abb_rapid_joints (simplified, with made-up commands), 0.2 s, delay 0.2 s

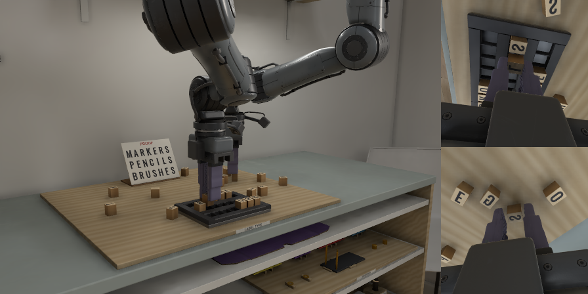R joints -3 9 -14 83 -32 -76 -7, 367 -179 46, 0 0 -100, 80 -60 0, 26. L joints -22 3 -47 95 50 -71 88, 177 35 57, 0 0 -100, 100 0 0, 19. Torso joints 761. Base. Camera -478 503 296, 79 -59 -17, -60 -80 0
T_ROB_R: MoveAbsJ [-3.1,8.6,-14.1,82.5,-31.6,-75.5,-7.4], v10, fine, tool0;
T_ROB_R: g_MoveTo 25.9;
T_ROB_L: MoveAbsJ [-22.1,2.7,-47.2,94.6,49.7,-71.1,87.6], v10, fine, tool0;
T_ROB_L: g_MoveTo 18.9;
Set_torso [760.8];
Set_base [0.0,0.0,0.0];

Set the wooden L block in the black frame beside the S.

T_ROB_R: MoveAbsJ [-2.3,9.7,-16.6,80.2,-29.6,-73.1,-7.2], v50, fine, tool0;
T_ROB_R: g_MoveTo 12.8;
T_ROB_L: MoveAbsJ [-23.6,0.6,-43.5,91.8,45.1,-67.6,88.5], v80, fine, tool0;
T_ROB_L: g_MoveTo 34.2;
Set_base [-0.1,0.1,0.0];
